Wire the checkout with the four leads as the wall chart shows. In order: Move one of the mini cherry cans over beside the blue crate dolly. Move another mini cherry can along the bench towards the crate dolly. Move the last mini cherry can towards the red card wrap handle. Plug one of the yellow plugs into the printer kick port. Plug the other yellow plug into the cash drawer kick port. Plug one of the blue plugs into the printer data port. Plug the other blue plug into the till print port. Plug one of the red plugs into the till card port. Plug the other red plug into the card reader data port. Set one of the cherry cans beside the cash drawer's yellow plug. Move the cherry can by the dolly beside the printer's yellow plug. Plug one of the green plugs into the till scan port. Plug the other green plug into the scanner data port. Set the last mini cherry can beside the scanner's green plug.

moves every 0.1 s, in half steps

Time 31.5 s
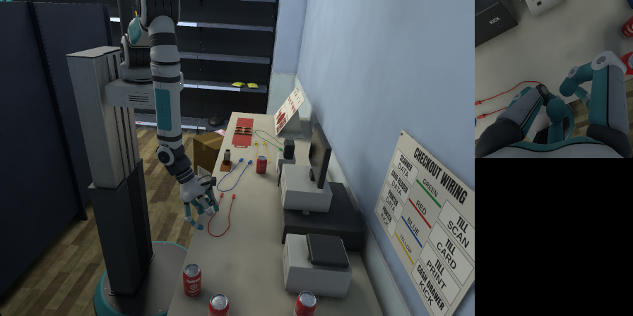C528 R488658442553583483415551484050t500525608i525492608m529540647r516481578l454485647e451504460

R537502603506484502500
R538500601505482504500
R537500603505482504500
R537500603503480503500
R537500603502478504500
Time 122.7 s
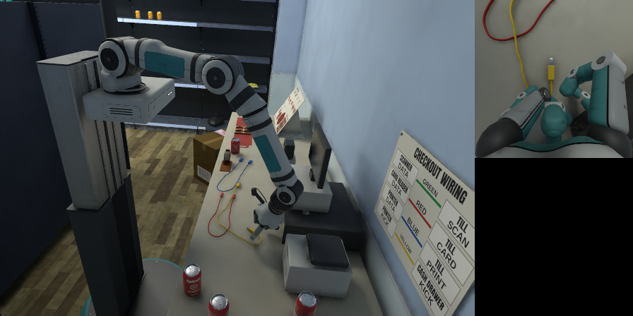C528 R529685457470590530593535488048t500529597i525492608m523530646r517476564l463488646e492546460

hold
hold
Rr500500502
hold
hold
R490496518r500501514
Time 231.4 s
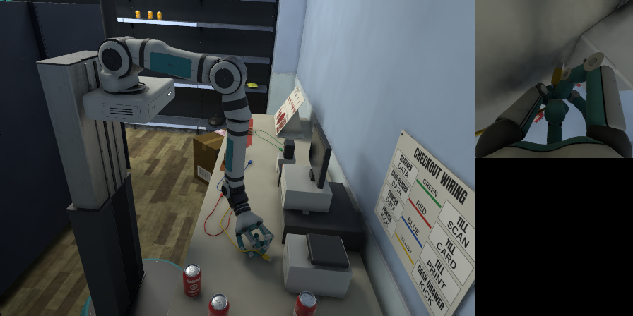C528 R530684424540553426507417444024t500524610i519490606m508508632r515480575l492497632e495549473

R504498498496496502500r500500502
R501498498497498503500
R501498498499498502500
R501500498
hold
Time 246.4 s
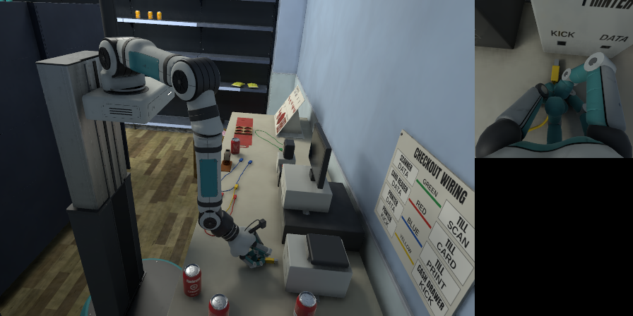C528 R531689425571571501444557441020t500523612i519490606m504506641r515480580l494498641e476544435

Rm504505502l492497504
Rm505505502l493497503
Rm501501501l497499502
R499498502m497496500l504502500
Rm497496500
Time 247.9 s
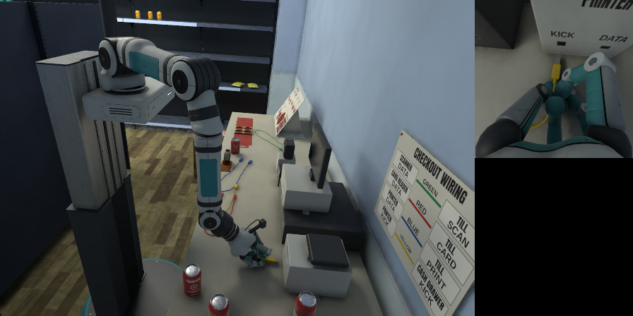C528 R531689425571571501444557441022t500523612i519490606m506507646r515480581l493497646e476544435

Rm491499498l509507494
Rm490499497l509507494
Rm489497496
Rm489495494l509508494
hold
Rl509508494
hold
Rm498496498l509503495
Rm496494497l509503494
hold
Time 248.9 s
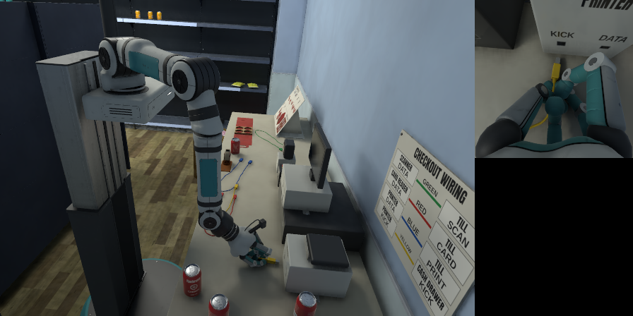C528 R531689425571571501444557441021t500523612i519490606m506506646r515480581l493496647e476544435

hold
Rm492497497
Rm491497496l509505494
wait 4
Rt500500499m503504501l506506495
Rt500500499l507507495
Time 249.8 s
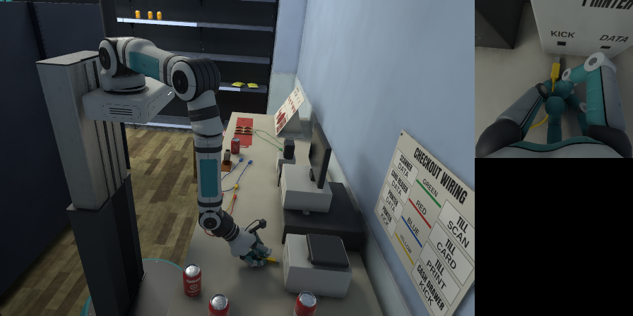C528 R532689425571571501444557441021t500522613i519490606m506505646r515480581l493495647e476544435

Rt500500499
Rt500501499m502504500
Rm502505500l505505496
Rm501505501l505505496
Rm500504502l505504496
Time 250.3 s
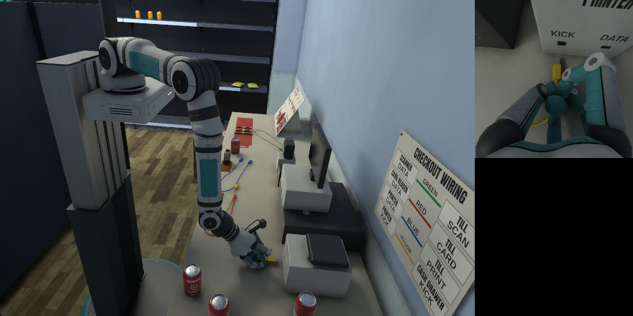C528 R532689425571571501444557441024t500521615i519490606m510509645r515480582l496500644e476544435

Rm497502501l505504496
Rm494499500l505504496
Rm493499500l505505496
Rl506505495
Rm493499499
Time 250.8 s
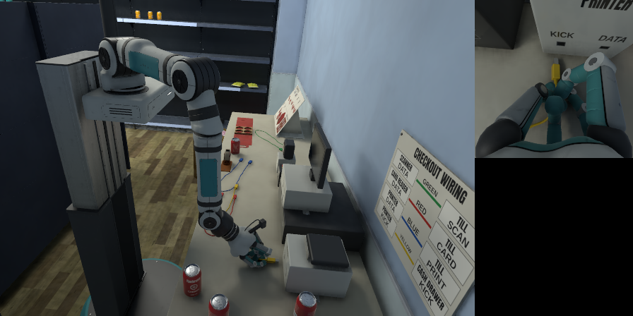C528 R531689425571571501444557441023t500521615i519490606m508509647r515480582l495500645e476544435

Rl507506494
Rm494499499l507506494
R499496502m494499498
R499490502m495499498l507506494
R497480503m496498497
R496472502m498497497l507505494
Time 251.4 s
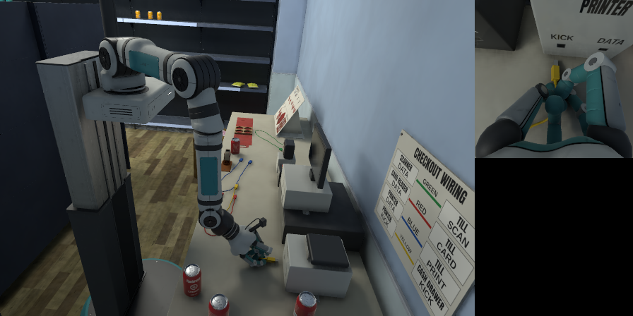C528 R532687425571571501444557441022t500521615i519490606m507510647r515480582l494501645e476542435

R496470502m499496497r498502508l507505495
R494474501m500494497
R496484502m500493497l506506495
Rm500492498
hold
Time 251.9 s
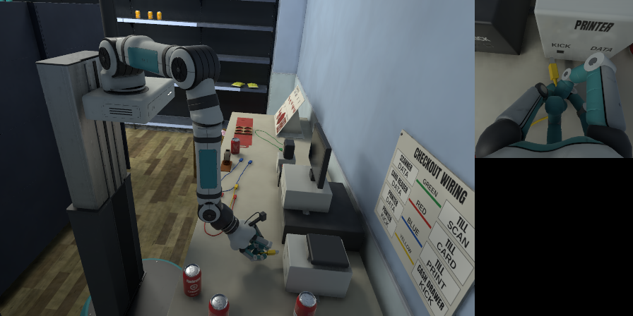C528 R531682425571571501444557441022t500521615i519490606m510506645r515480581l497504642e475537435

Rm497497500l504503496
R497498500m497503501
Rm497505501
Rm497505501
Rr498501509
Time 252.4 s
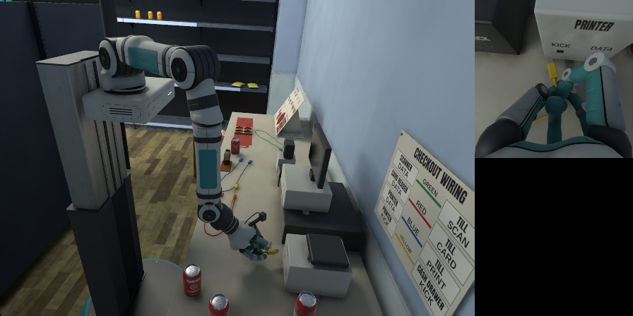C528 R531682425571571501444557441022t500521615i519490606m510508647r515481582l498507640e475537434

Rm498502500
hold
R499502502
R499512502
R499520502
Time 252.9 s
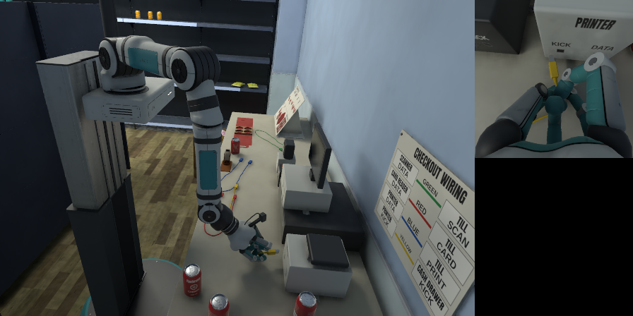C528 R531684425571571501444557441023t500521615i519490606m510510648r515481582l499507639e475539434

R497522500
R497520500
R499516502
R500510500
hold
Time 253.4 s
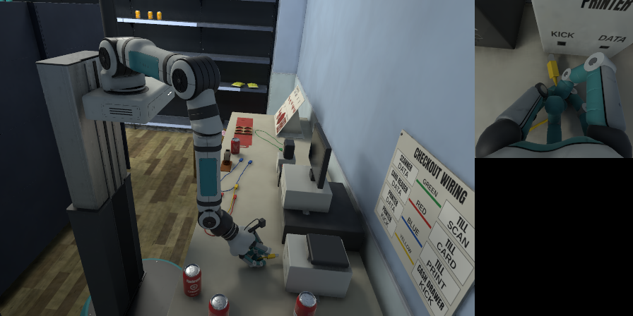C528 R531689425571571501444557441023t500521615i519490606m510510648r515480582l499507639e475544434

Rm497500499
Rm496501499
Rm497501499
Rm500505500l496492502
Rm500504500l496492503
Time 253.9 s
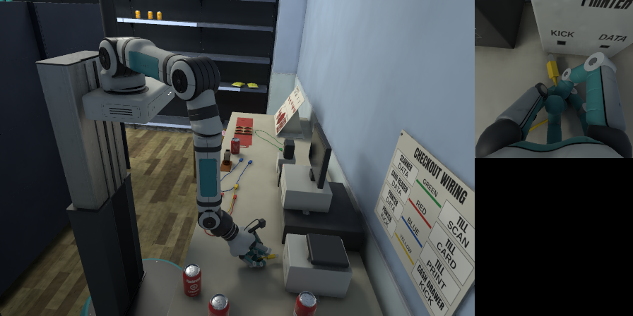C528 R531689425571571501444557441023t500521615i519490606m510510647r515480582l499506640e475544434

Rm500504500l495492504
Rm500506500l493495504
Rm499507500l493496503
Rm499508501l493497503
Rm498508502l494498502
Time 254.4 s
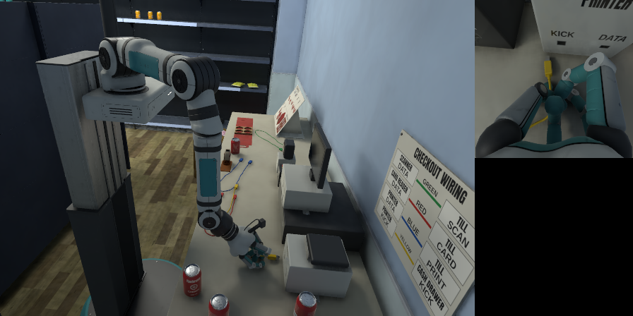C528 R531689425571571501444557441025t500521615i519490606m509513645r515480582l489496645e475544434

hold
Rm497504502l497499501
Rm496502501
Rm495500500
Rm496499500
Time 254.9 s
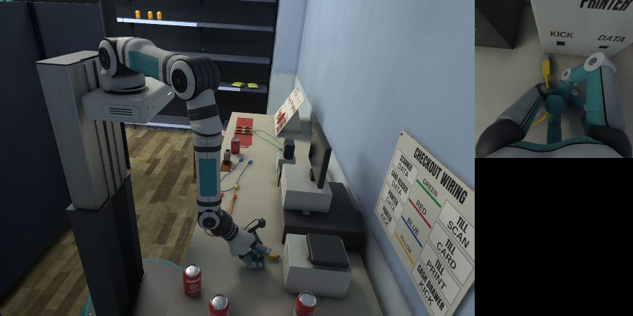C528 R531689425571571501444557441023t500521615i519490606m507512645r515480583l485495646e475544434

Rm498500501
R498500506m501501502
R499500514m504504503l498501501
R499500520m507506503l497501501
R498500524m505505502l497501502
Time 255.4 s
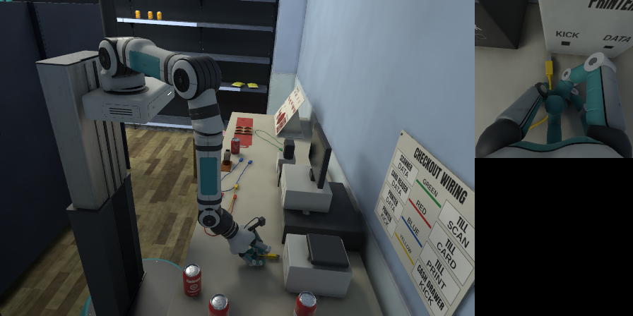C528 R531689427571571501444557441025t500521615i519490606m510512647r515480582l485495646e476544435

R496500520m503505500l496501502
hold
hold
Rm493497499l499499500
Rm493499500l498499500
R502500504m493501500r499501508
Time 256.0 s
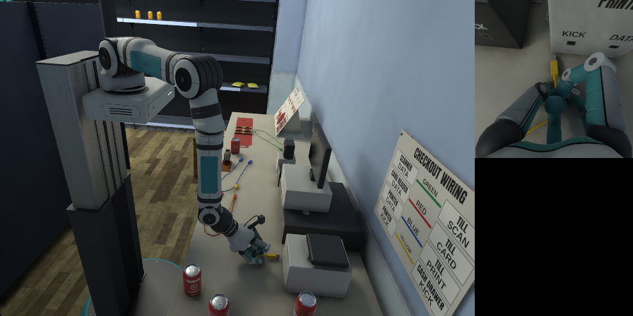C528 R531689429571571501444557441025t500521615i519490606m510513647r515480582l485495646e477543436

R512496505m493501500l497500500
R520496504m495502500l499500500
R526496503m498502501
R525496505m504503501l501500500
R520496504m508501501
